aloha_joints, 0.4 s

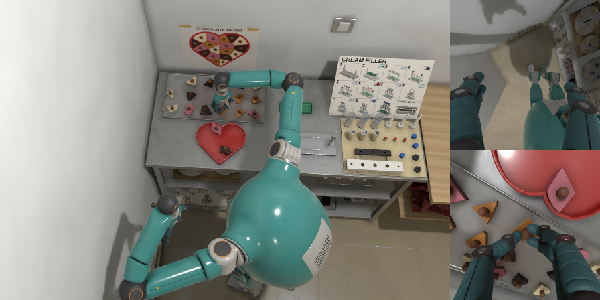R joints 65 93 -35 106 94 -89 -27, 465 -408 861, 0 -1 -100, 51 86 -1, 7, tips 0 -13 145, 12 12 147, -12 10 146. L joints 108 84 -39 137 -55 105 -3, 309 208 1023, 0 0 -100, 0 -100 0, 126, tips 0 75 145, 12 -74 147, -12 -74 147. Torso joints 386. Base. Camera -99 534 2661, 22 -38 -90, -86 -51 0
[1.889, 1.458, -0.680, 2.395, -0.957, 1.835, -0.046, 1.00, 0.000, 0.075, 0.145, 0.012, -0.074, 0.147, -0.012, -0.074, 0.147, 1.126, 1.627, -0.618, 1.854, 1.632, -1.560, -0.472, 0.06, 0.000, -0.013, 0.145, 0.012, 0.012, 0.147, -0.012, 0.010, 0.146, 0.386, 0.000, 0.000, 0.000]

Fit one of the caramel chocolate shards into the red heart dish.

[1.877, 1.457, -0.684, 2.399, -0.967, 1.828, -0.049, 1.00, 0.000, 0.075, 0.145, 0.012, -0.074, 0.147, -0.012, -0.074, 0.147, 1.118, 1.678, -0.581, 2.106, 1.686, -1.553, -0.824, 0.00, 0.000, -0.005, 0.142, 0.012, 0.004, 0.144, -0.012, 0.005, 0.145, 0.389, 0.000, 0.000, 0.000]
